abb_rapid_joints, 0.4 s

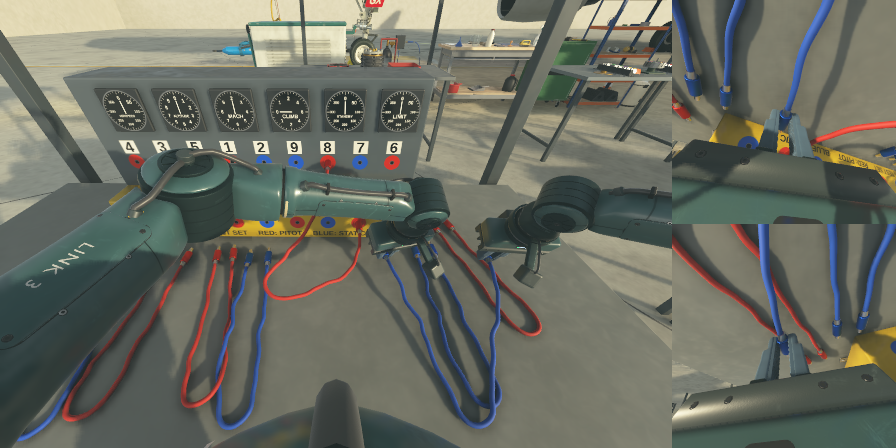R joints 104 68 -114 116 68 -64 60, 485 -317 57, 42 -4 -91, 10 99 0, 14. L joints 92 -9 -103 72 71 -81 100, 506 -107 41, 41 10 -91, -25 97 -1, 14. Torso joints 356. Base. Head 0 40. Camera 115 0 444, 77 0 -64, 0 -100 0
T_ROB_R: MoveAbsJ [104.2,68.1,-113.5,116.1,68.2,-64.2,59.9], vmax, fine, tool0;
T_ROB_R: g_MoveTo 13.6;
T_ROB_L: MoveAbsJ [92.3,-9.4,-102.8,72.1,70.9,-81.2,100.0], vmax, fine, tool0;
T_ROB_L: g_MoveTo 14.2;
Set_torso [355.5];
Set_base [0.0,0.0,0.0];
Set_head [0.1,39.6];

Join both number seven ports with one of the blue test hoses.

T_ROB_R: MoveAbsJ [112.0,69.2,-107.2,118.6,77.5,-74.9,56.9], vmax, fine, tool0;
T_ROB_R: g_MoveTo 0.0;
T_ROB_L: MoveAbsJ [102.7,-7.9,-95.1,74.8,79.1,-89.6,97.3], vmax, fine, tool0;
T_ROB_L: g_MoveTo 0.0;
Set_torso [354.1];
Set_base [-0.1,0.1,0.0];
Set_head [0.0,39.5];
